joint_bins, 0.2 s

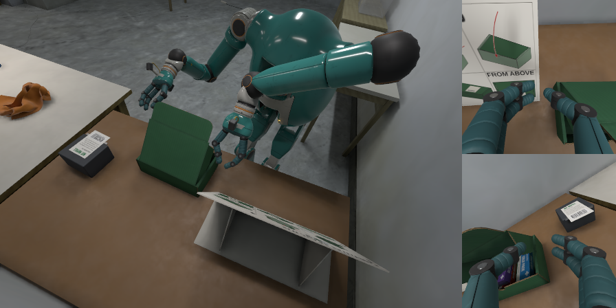R joints 20 30 16 129 -138 61 -65, 535 -287 174, 89 30 -33, 14 -89 -44, 40, tips 0 -29 145, 12 28 147, -12 28 147. L joints 135 47 -113 116 -115 70 27, 546 93 190, 64 16 -75, 22 -98 -2, 13, tips 0 16 145, 12 -15 146, -12 -15 147. Torso joints 438. Base. Camera 851 311 702, -52 -34 -78, -64 76 9

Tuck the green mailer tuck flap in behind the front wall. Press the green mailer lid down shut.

145 132 138 140 134 167 166 81 128 128 128 128 128 128 128 128 128 119 125 140 82 162 103 82 27 128 128 128 128 128 128 128 128 128 129 128 128 128
